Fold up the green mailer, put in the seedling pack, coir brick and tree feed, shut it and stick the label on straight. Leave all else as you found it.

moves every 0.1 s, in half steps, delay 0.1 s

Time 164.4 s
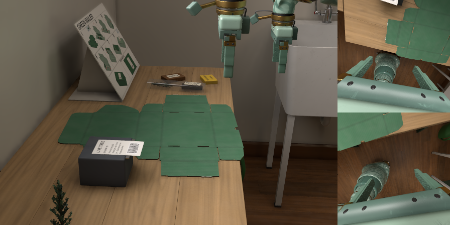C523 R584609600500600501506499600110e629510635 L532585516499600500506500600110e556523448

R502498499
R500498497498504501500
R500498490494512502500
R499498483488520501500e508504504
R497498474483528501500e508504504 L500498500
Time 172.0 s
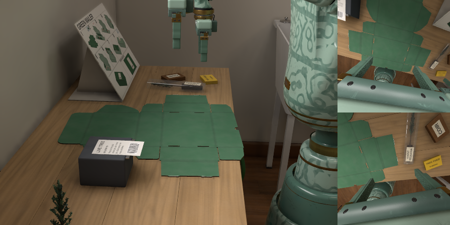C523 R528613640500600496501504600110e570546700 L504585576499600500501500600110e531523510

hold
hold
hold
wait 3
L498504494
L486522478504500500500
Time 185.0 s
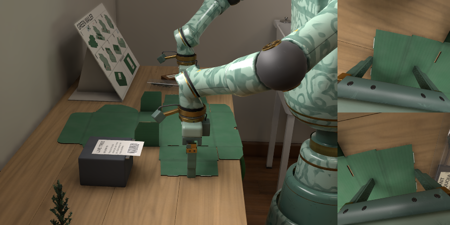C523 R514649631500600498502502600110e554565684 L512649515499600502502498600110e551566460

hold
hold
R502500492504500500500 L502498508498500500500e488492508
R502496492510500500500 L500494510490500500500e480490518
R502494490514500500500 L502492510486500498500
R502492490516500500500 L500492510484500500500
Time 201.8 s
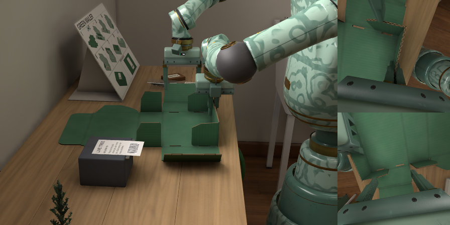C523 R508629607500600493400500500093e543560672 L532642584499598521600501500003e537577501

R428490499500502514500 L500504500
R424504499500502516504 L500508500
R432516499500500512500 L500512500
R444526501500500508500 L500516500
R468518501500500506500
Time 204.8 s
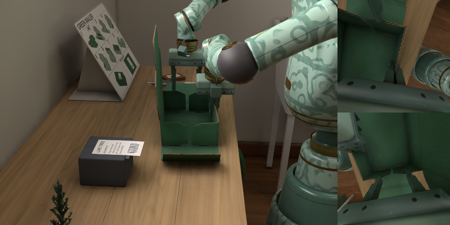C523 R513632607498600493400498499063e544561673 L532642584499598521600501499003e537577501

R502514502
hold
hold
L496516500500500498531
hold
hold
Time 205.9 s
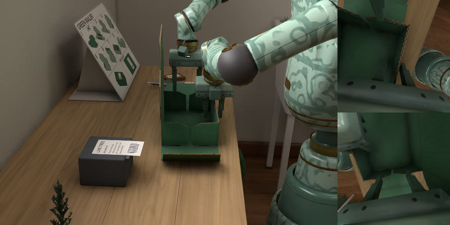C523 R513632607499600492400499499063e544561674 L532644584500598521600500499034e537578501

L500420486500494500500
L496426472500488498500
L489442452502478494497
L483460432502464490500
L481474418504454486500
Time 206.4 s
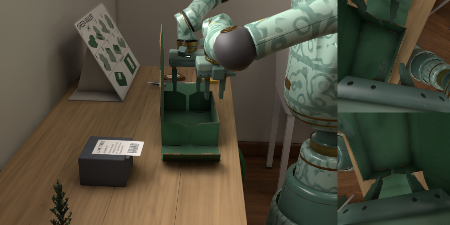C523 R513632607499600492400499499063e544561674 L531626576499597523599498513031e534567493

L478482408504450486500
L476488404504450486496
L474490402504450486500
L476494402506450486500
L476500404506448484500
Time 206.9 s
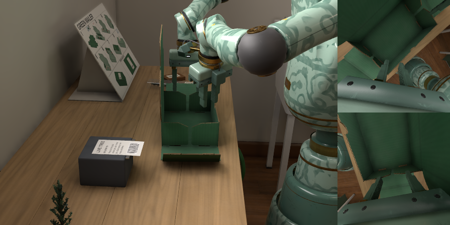C523 R513632607499600492400499499063e544561674 L525621550500596527581484557027e543562468

L476504404508446482495
L474508404508446480500
L476512404508446480500
L476518404508446482500
L478524404502450484490
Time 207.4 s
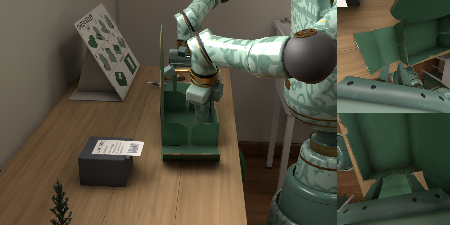C523 R513632607499600492400499499063e544561674 L519623523500594535539468586022e560559449

L482532404492460488500
L484538404484468490495
L484542402482470488500
L489546436494476490495
L494554492514488496500
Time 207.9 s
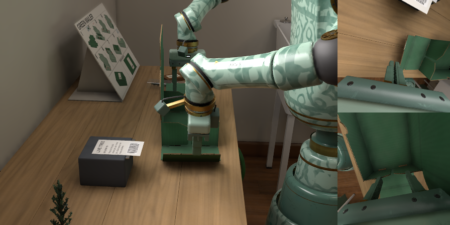C523 R513632607499600493400499499063e544561674 L515633497499596527502473596000e570557442

L497556536528498502500
L499552550532500501500
L499538540526500502500
L498518520
hold
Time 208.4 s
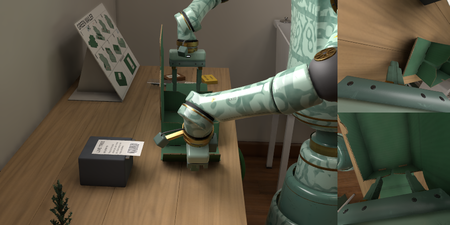C523 R513632607499600493400499499063e544561674 L514646504499588548499452588000e571566444

hold
hold
L495502544508502500500
L491502582512504500500e466516527
L493486568
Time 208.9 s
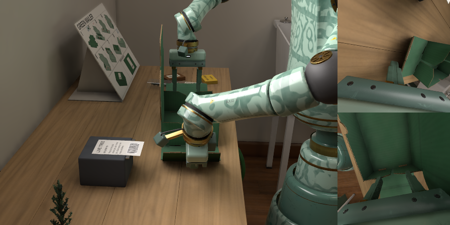C523 R513632607499600493400499499063e544561674 L514646511499586551500449586000e569567446

L497466538502502500514
L500456522494500500500
L500452522484500498530
L500450530474500498500
L499450538468502501514
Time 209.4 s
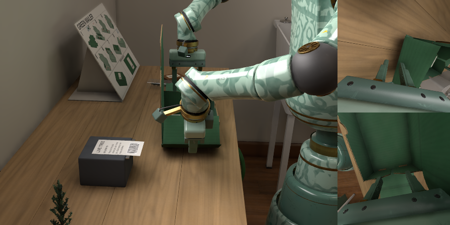C523 R513632606499600493400499499063e544561673 L514636520500589545501455589030e564564448

L499456548462502501500
L499464556460500499510
L499478564462500501500
L499492566466500501500
L501512564472500500500
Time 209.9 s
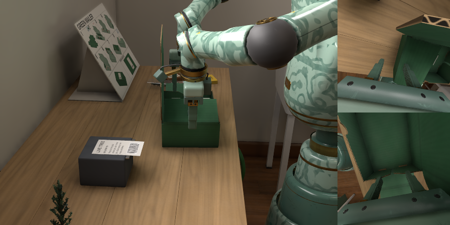C523 R513632607499600492400499499063e544561673 L514626535500599512501488599053e546556462

L501528556480500500494
L501540534490500500500
L500548510496500500497
L500552500
L500554498502502500497
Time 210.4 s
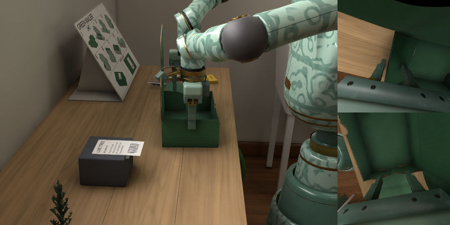C523 R513632607499600492400499499063e544561673 L514636544499600499501501600044e536558479

L498554498
L498550498500500500500
L500530498
L500512496500500500483
L498500490
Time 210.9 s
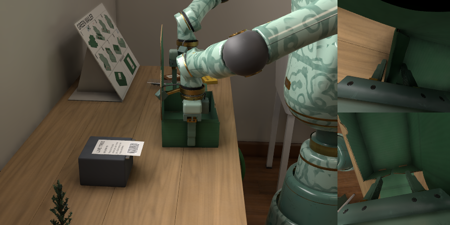C523 R513632607499600492400499499063e544561673 L514647544499600500501500600033e538566481

L498494490500500500490
L498492488500500500490
L500490490500500500490
L500490492500500500490
L498490494500502500492
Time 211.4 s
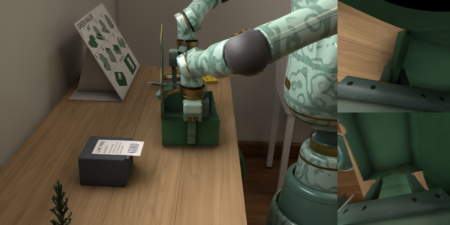C523 R513632607499600493400499499063e544561674 L514645542499600500501500600014e538565479

L498494496500502498493
L500498498500500498494
L500506500502500500495
L500510500504500500495
L500508502
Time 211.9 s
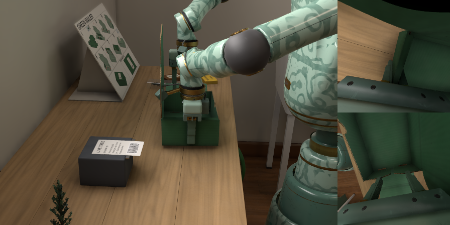C523 R513632606499600492400499499063e544561673 L514646541499600498501502600009e538565479

hold
hold
L500498502
hold
hold
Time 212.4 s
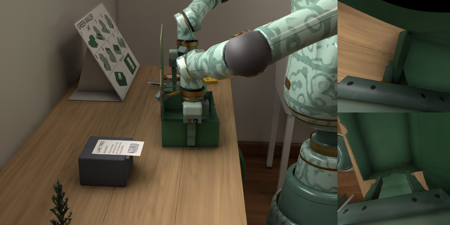C523 R513632606499600492400499499063e544561673 L514647541499600499501501600009e538566479

R510492506
R518470510500506496489
R520460526494530494500
R521464548488558492484
R517474560484570490500
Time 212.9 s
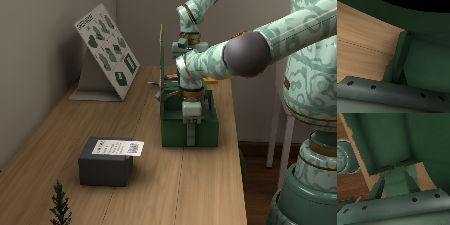C523 R516626611501599489401502515041e546558678 L514647541500600500501500600009e539566479

R511482562482572488492
R507492560484570484500
R501500560486570482493
R495508564486570480500
R489516568486570480490
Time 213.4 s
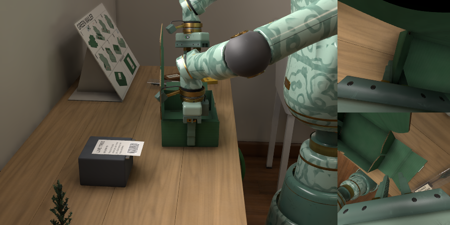C523 R518623628501596473434520572026e563555694 L514647541499600500501500600009e539566479

R487524572494566482500
R487532576502562482491
R485538582510558484500
R487542578512552484495
R493550532496532490500
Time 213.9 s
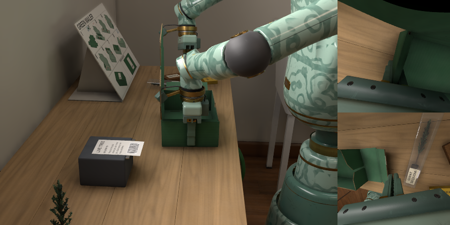C523 R515631649499596473491527596000e572555700 L514647541499600500501500600009e539566479

R498556482478510496500
R501554456468500501500e490532488
R501546454468500503500
R502528470480500502500
hold
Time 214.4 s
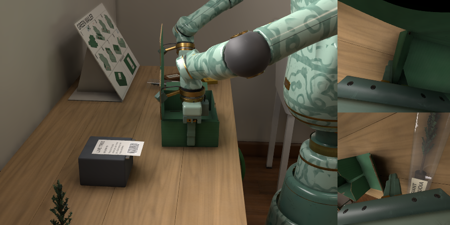C523 R514645644500588453501547588000e571562698 L513647541499600500501500600009e539566479

hold
hold
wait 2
R502498498
hold
hold
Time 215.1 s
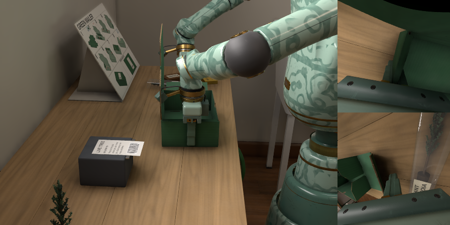C523 R514645643499588452501548588000e571563697 L514647541499600500501500600009e539566479

hold
R501502454494500500500
R503502414488500500500
R503486430
R501464462498500500514
R500452480506500500500
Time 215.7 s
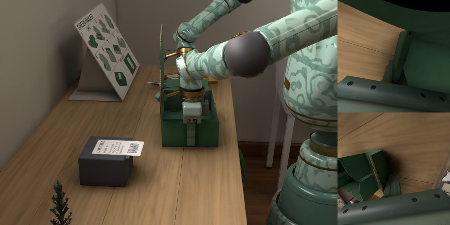C523 R514645631499585447501553585000e568565695 L513647541500600500501500600009e539566479

R502450478516498500529
R501450470526498500500
R501450462532500499514
R501456454538500499500
R501464444540500499510e421460437
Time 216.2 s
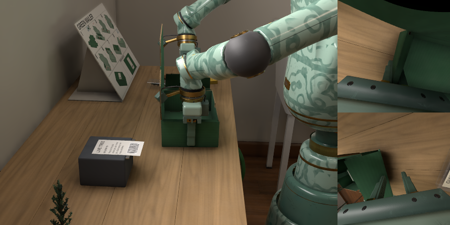C523 R514632623500593463501537593043e561557693 L513647541499600499501501600009e539566479

R501476438538500499500
R501490436534500501500
R501510436528498502500
R501526444520498500494
R501540466510500500500
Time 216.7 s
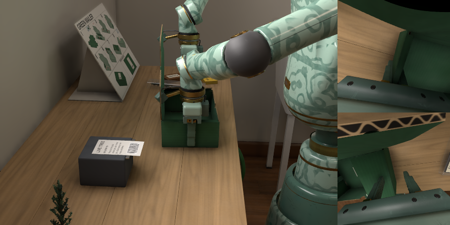C523 R514627607499600496501504600053e541550672 L514647541499600499501501600009e539566479

R502546490502500500497
R502550502
R502554504500500500497
R502554502
R500548502
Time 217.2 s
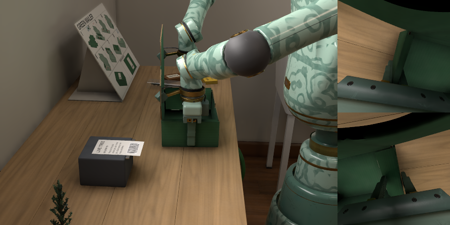C523 R514640603500600500501500600040e538557664 L514647541499600499501501600009e538566479

R500528502
R500512504500500500483
R500500508
R502494510500500500490
R500492512500498500490
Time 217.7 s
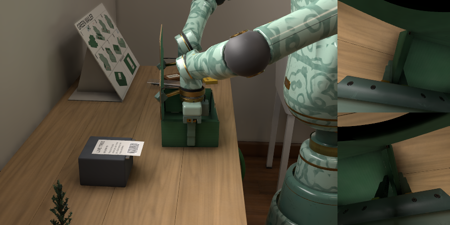C523 R514647603500600500501500600026e539562664 L514647541500600499501501600009e538566479

R500490508500498500490
R500488508500500500490
R502488504500500500493
R500492504500500500493
R500496502500498500494
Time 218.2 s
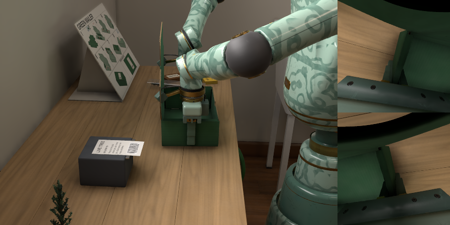C523 R514645605500600500501500600011e540560666 L514646542500600502501498600009e539566478

R500504500500498500495
R500510498498500500495
R502508500
hold
R502500500498498500500
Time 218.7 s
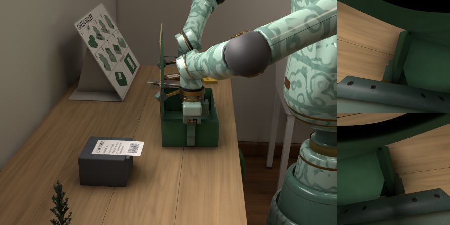C523 R514646605500600501502499600009e539561665 L514647541500600500501500600009e539566479

hold
hold
hold
R498500504498498528510 L498502496500500528510
R496500506499498558515 L496500492499500558515
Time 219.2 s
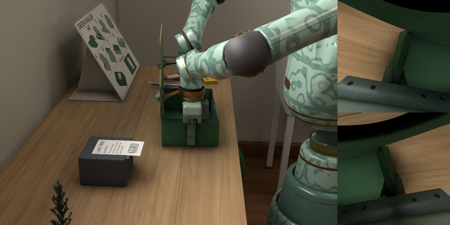C523 R514647606500600501501499600008e539561665 L514647541500600500501500600009e539566479

R498490510499498568500 L500490490501500568500
R498484510499500564500 L500484490501500564500
R498498508503500540500 L498498492499500540500
R496514506508500516500 L496514494492500516500
R496522506514500504500 L496524494486500504500
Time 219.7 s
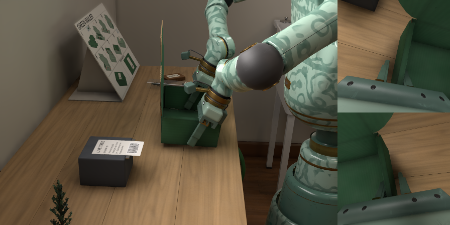C523 R513645607451587501501500600024e545567672 L513645540451587500501501600025e544571473

R496526504518500502500 L498526496480500502500
R498524502520500502500 L498526496478500502500
R498524500520502504500 L498528496478498504500
R498524500516502506500 L498526496482496506500
R500522502510504506500
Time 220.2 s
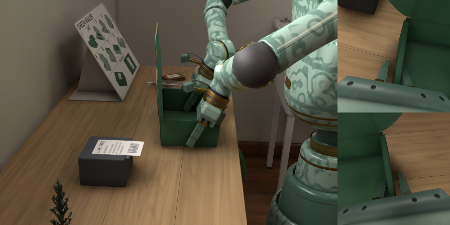C523 R512646607452587511499487599025e542568666 L512646540452587491504512599026e542572478

hold
hold
R500524502 L498526494
R498528502 L498530494
R498530502 L498530494
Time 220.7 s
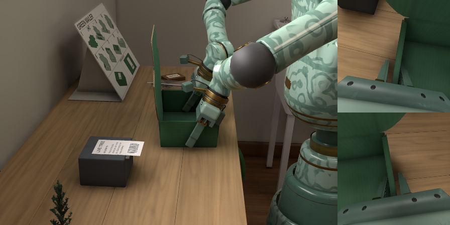C523 R512647607452587513499485599024e542568665 L512647540453587489504514599025e541572479

hold
hold
R504506500498504508506 L502508498500496508505
R508482496492504506507e502494512 L508484502506494506506e502496490
R512450496492504498500e498468516 L510452502508494498500e496472486
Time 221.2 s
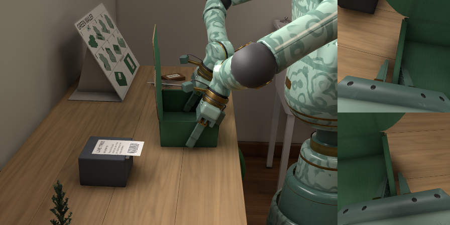C523 R513647607454588511499487599023e542568666 L512646540453588490503513599030e541572478

R516424498494504486500e494446518 L516426502506496486500e490450484
R518418498494502478500 L518418504504498478500
R514424504496502474507 L514422502504504476503
R503452536496506478500 L498440488500528482500
R491480568496510484506 L484458472498554488500
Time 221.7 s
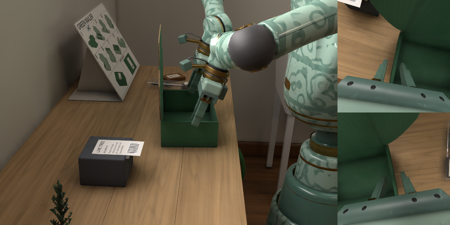C523 R516629607467594506501494600038e542555672 L516629541466594495503506600034e540560473

R483492586496510486500 L477468466496566492500
R481494588496510486506 L475468464496568492504
R483496588496510486500 L475468464496568492500
R483496588498512486505 L475468464496568492500
R483494586498512486500 L475470464496568494500
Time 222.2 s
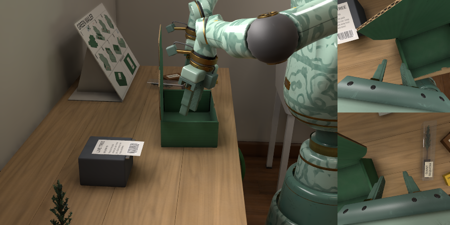C523 R513626629481598504509498600050e554550688 L510619532477597509558507581038e547553460

R483494586496510486506 L475470464496568494504
R483496584496510486500 L477470462496568492500
R485500580498510488505 L477468462496568492500
R487510570498510488500 L477468460496568494500
R489524560498508488500 L479470462496564494500
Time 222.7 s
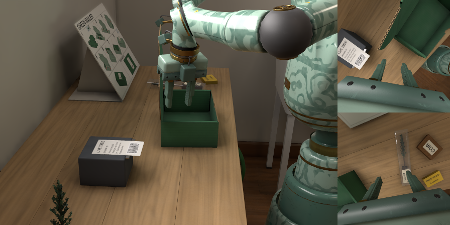C523 R508624652494600501519500598066e564549696 L504610522492599515596503529042e551549456

R493542542 L488482478498540496500
R494554526500502498500 L496496494498514498503
R498536512
R500512504
hold
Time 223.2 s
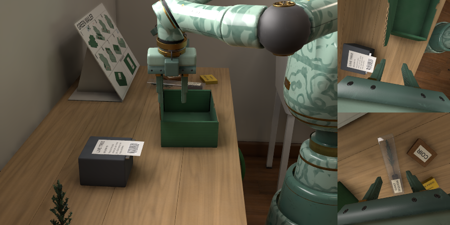C523 R506634663501600500523500597066e564553695 L501606517501599514600500499045e550548456

hold
hold
hold
R504532498500500500497
R506564498e488522488
R504566498
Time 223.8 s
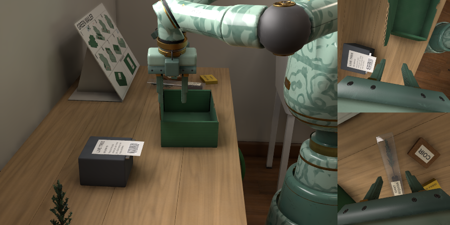C523 R507639662501600500523500597063e564554695 L501606516500599514600500499045e550548456

R502550498
R502528500
hold
hold
R502498500500500502497
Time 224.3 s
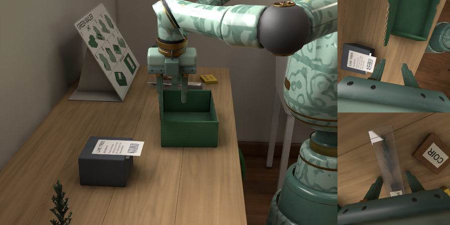C523 R507649662500600500523500597063e561558693 L501606517500599514600500499045e550548456

hold
R500500500500500500500
R500500498500500500497
hold
R502498500500500500497
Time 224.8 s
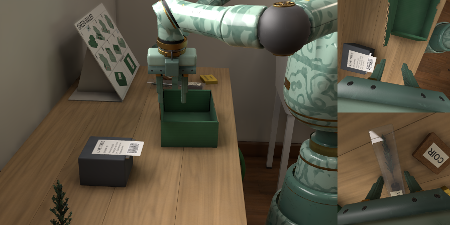C523 R507649662500600500523500597057e562558693 L501606517500599514600500499045e550548456

hold
R500500500500500500497
R500500500
R500500500500500500497
hold
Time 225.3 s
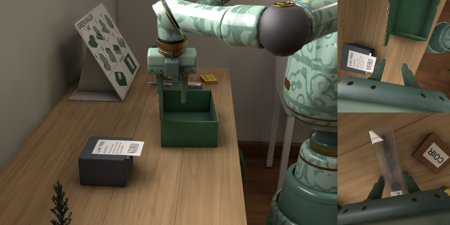C523 R507649662500600500523500597048e562558693 L501606517500599514600500499045e550548456

R502498500500500500497
hold
R500498500500500500497
hold
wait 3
R502456500
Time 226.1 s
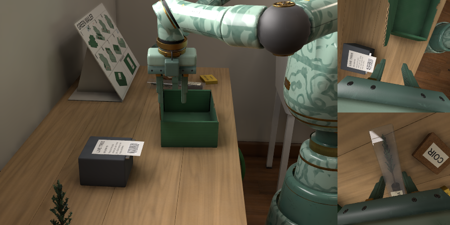C523 R507648662500600500523500597045e562558693 L501606517500599514600500499045e550548456

R502414500
R502406498
R504416494500496500500
R508432488500480498500
R512450482500460498500
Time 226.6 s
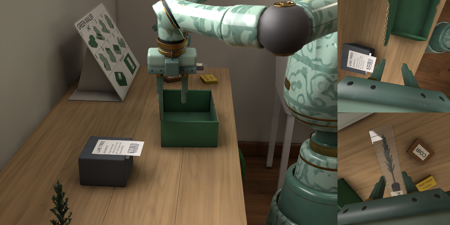C523 R507628661499600500520500598045e565551697 L501606517500599514600500499045e550548456

R516470476500446500500
R518484472500438500500
R519492470500434500500
R519494468500434500500e494496496
R519496468500434500500
